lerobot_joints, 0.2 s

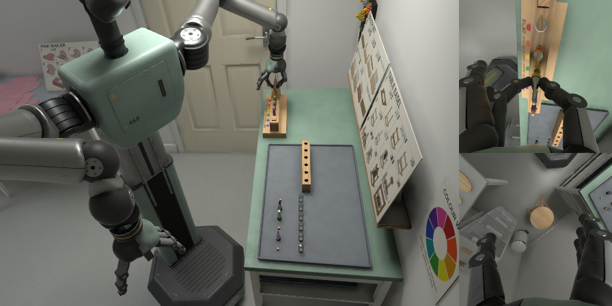R joints 138 44 -131 112 -73 29 61, 488 -273 424, 0 0 -100, 0 100 0, 126, tips 0 -75 145, 23 74 147, 0 74 147, -23 74 147. L joints 76 130 -110 96 -63 6 -87, 23 690 182, -6 -4 -100, 79 61 -7, 7, tips 0 13 144, 23 -80 145, 0 -12 146, -23 -77 145. Torso joints 931. Base. Camera 932 -333 1114, -57 43 -70, 69 71 -12
{"right_j1.pos": 138.0, "right_j2.pos": 43.5, "right_j3.pos": -130.9, "right_j4.pos": 112.2, "right_j5.pos": -73.4, "right_j6.pos": 28.7, "right_j7.pos": 60.6, "right_grip.pos": 100, "right_thumb_x.pos": 0.0, "right_thumb_y.pos": -75.3, "right_thumb_z.pos": 145.1, "right_index_x.pos": 23.0, "right_index_y.pos": 73.6, "right_index_z.pos": 146.7, "right_middle_x.pos": 0.0, "right_middle_y.pos": 73.6, "right_middle_z.pos": 146.7, "right_ring_x.pos": -23.0, "right_ring_y.pos": 73.6, "right_ring_z.pos": 146.7, "left_j1.pos": 75.8, "left_j2.pos": 129.8, "left_j3.pos": -109.8, "left_j4.pos": 95.5, "left_j5.pos": -62.9, "left_j6.pos": 6.0, "left_j7.pos": -86.7, "left_grip.pos": 6, "left_thumb_x.pos": 0.0, "left_thumb_y.pos": 13.5, "left_thumb_z.pos": 144.3, "left_index_x.pos": 23.0, "left_index_y.pos": -80.1, "left_index_z.pos": 144.6, "left_middle_x.pos": 0.0, "left_middle_y.pos": -11.5, "left_middle_z.pos": 146.0, "left_ring_x.pos": -23.0, "left_ring_y.pos": -77.4, "left_ring_z.pos": 144.9, "t1.pos": 930.5, "forward.pos": 0.0, "left.pos": 0.0, "turn_left.pos": 0.0}

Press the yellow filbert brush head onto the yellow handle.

{"right_j1.pos": 138.0, "right_j2.pos": 43.5, "right_j3.pos": -130.9, "right_j4.pos": 112.2, "right_j5.pos": -73.4, "right_j6.pos": 28.7, "right_j7.pos": 60.6, "right_grip.pos": 100, "right_thumb_x.pos": 0.0, "right_thumb_y.pos": -75.3, "right_thumb_z.pos": 145.1, "right_index_x.pos": 23.0, "right_index_y.pos": 73.6, "right_index_z.pos": 146.8, "right_middle_x.pos": 0.0, "right_middle_y.pos": 73.6, "right_middle_z.pos": 146.8, "right_ring_x.pos": -23.0, "right_ring_y.pos": 73.6, "right_ring_z.pos": 146.8, "left_j1.pos": 76.3, "left_j2.pos": 129.3, "left_j3.pos": -111.0, "left_j4.pos": 95.3, "left_j5.pos": -61.8, "left_j6.pos": 5.5, "left_j7.pos": -86.5, "left_grip.pos": 0, "left_thumb_x.pos": 0.0, "left_thumb_y.pos": -6.9, "left_thumb_z.pos": 134.1, "left_index_x.pos": 23.0, "left_index_y.pos": -79.7, "left_index_z.pos": 144.8, "left_middle_x.pos": 0.0, "left_middle_y.pos": 19.3, "left_middle_z.pos": 127.9, "left_ring_x.pos": -23.0, "left_ring_y.pos": -77.5, "left_ring_z.pos": 144.8, "t1.pos": 930.6, "forward.pos": 0.1, "left.pos": -0.1, "turn_left.pos": 0.0}
